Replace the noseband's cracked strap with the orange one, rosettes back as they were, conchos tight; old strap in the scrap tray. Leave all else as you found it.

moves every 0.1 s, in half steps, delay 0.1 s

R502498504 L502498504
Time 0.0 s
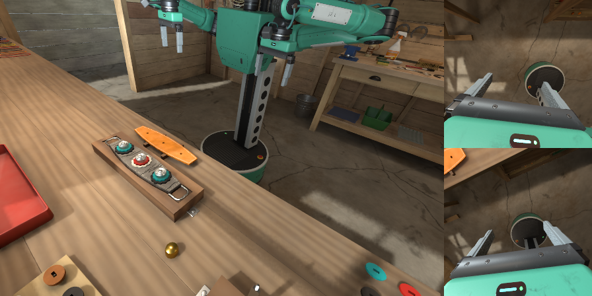C537 R452547480500600500435500576110e419506566 L548555430500600500435500576110e638508454

B502500502
B508502506
B515504512
B523506519
B530507525
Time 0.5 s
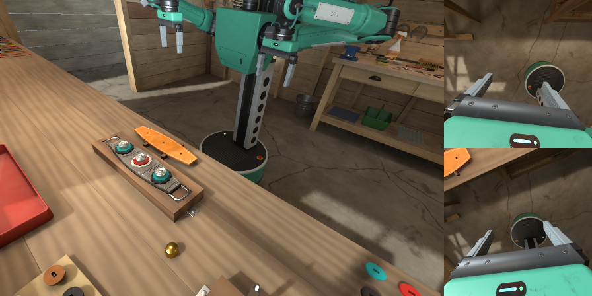C537 R452547474500600500433500574110e417506560 L550554427500600500433500574110e638508453

B538509530
B543510535
R499498503 B548512540
B553514543
B557515546
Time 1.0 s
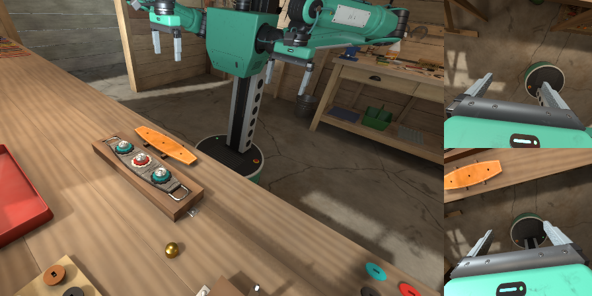C537 R454547444500600500424500565110e410506528 L557554409500600500424500565110e642508447

B559515548
B561516550
L500496504 B561516551
B561516551
B560516549
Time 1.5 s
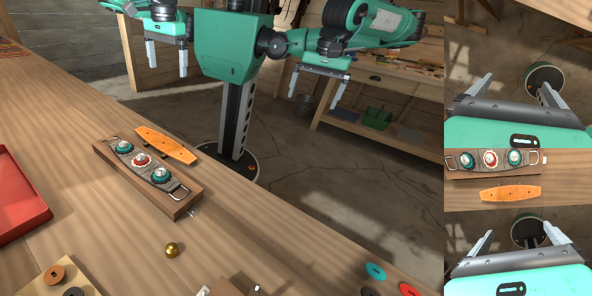C537 R466547396500600500413500549110e406506465 L574555383500600500413500549110e650508437

B558516547
B555515545
B550513542
B545511538
B540510533
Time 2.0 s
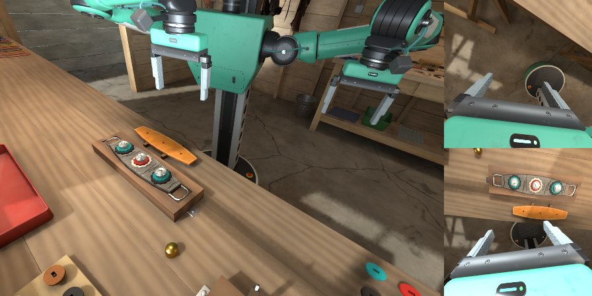C537 R481547363500600500407500536110e410505427 L589555366500600500406500535110e656508431

B534508527
B526506521
B519504516
B511503510
R498496505
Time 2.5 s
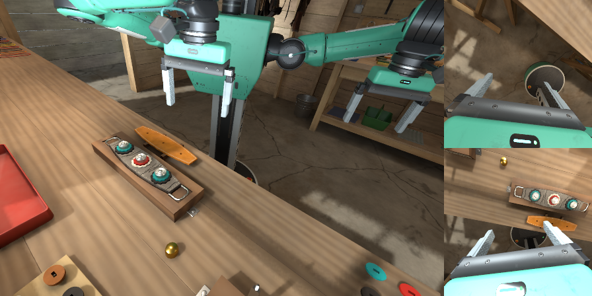C537 R491547346500600500404500528110e416505401 L599555358500600500404500527110e660508428

hold
hold
hold
hold
hold
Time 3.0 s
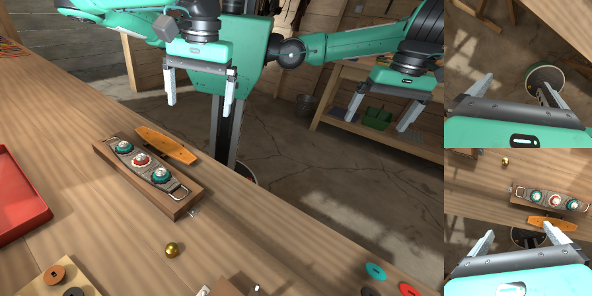C537 R492547346500600500404500527110e417506399 L600554358500600500404500527110e661508428

hold
hold
R495500502500524500460
R492504501500552500460
R487508501500584500460
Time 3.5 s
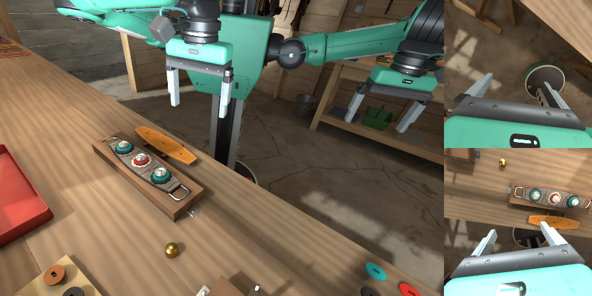C537 R491547346500600500408500539087e417505399 L600554358500600500404500527110e661508428

R483514501500606500464
R478518501500618500500
R471522499498620501500e485488511
R466528497498620501500e481488513
R464532498500620500500e481492511
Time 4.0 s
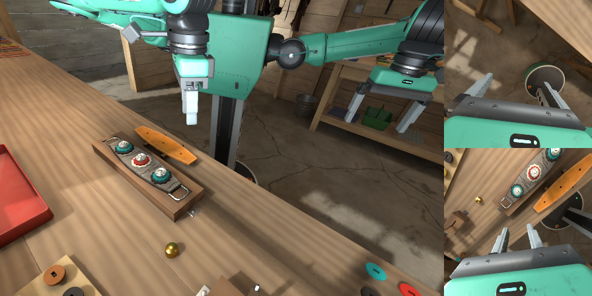C537 R485553345500600500493500600040e412502402 L600554358500600500404500527110e661508428

R462538499500620500500
R460542498500622500500
R462544497500620500500
R464546498500620500500
R471546499498620501500e492496506
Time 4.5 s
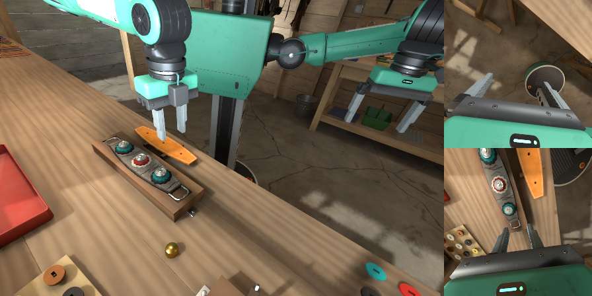C537 R476564344500600501580500561040e407502404 L599554358500600500404500527110e661508428

R474544500499620503500e498492505
R478540501501620502500e500492504
R485538500500620500500
R489532500500620500500
R492528501500620500500
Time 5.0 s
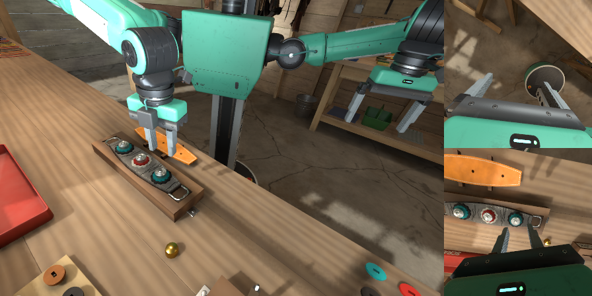C537 R471576343500600501585500447040e406500406 L600554358500600500404500527110e661508428

R495522502498620501500
R497518503498616501500e520478500
R497512503500596500500
R499506503500570500500
R498502501500538500500 L499498503
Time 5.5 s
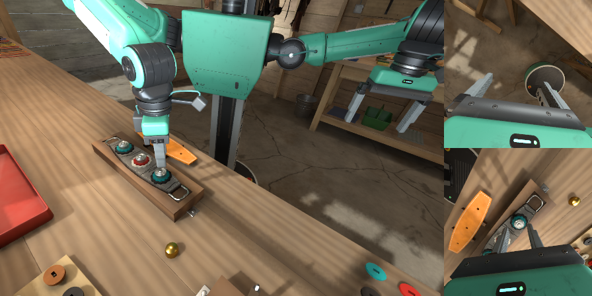C537 R470581343500600500514500401040e409496406 L600554358500600500404500527110e661508428

hold
R497498503
hold
hold
hold
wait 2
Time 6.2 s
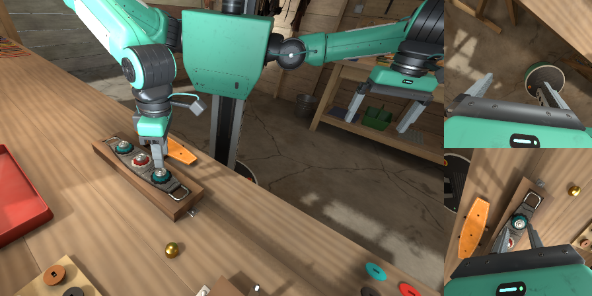C537 R470581343500600500503500400040e409495406 L600554358500600500404500527110e661508428

hold
hold
R497496503
R498496505
hold
R499498503
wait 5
R496506502500532500500
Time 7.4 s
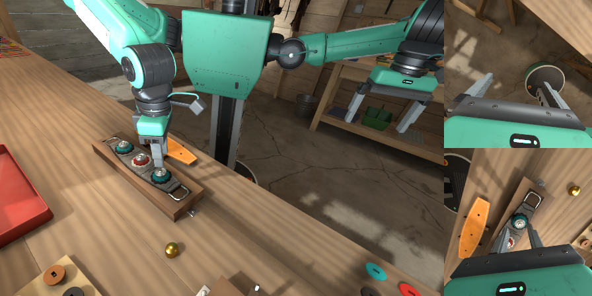C537 R470581343500600500503500400040e409495407 L600554358500600500404500527110e661508428

R493514499500564500500
R492526497500576500500
R493536499500572500500
R496538500500546500500
R496530502
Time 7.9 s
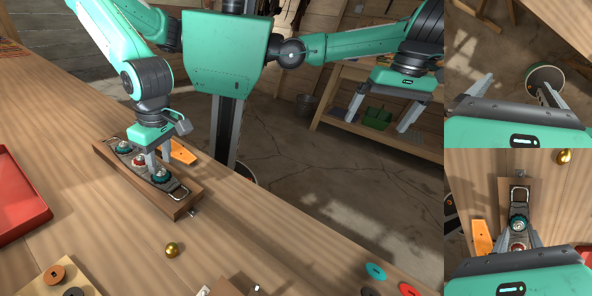C537 R469587342500600500451500413040e412494406 L600554358500600500404500527110e661508428

R497522503500502500500
R497514503
R499510503
R501506502500500500460
hold
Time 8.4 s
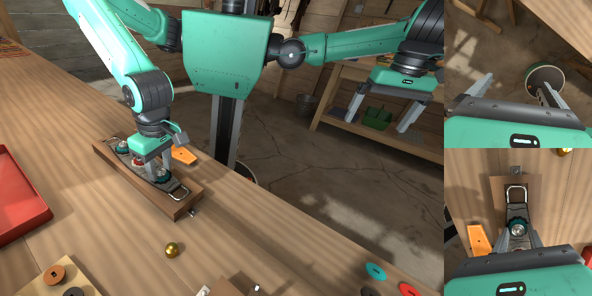C537 R469592342500600500449500414040e412497404 L600554358500600500404500527110e661508428

hold
hold
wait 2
R499498503500450500500
R499498503500400500500
R499500503499378498500
